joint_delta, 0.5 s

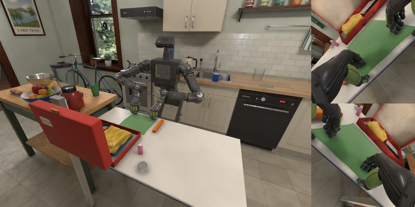R joints 66 40 -93 117 25 -69 77, 459 -89 816, 6 1 -100, 98 21 6, 34, tips 15 23 124, 21 72 125, 4 71 125, -13 72 122, -28 74 109. L joints 48 38 -71 116 22 -75 61, 460 89 817, 6 -1 -100, -97 21 -6, 33, tips 15 -22 125, 21 -71 125, 4 -71 125, -12 -72 121, -28 -74 109. Torso joints 400. Base. Camera 1374 561 1469, -80 -40 -45, -45 89 1

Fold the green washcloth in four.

R499494501483502509495478t501507500i500490500m500489500r500489500l500490500 L501495501484502509494481t500491500i500510500m500510500r500510500l500511500 B500500500
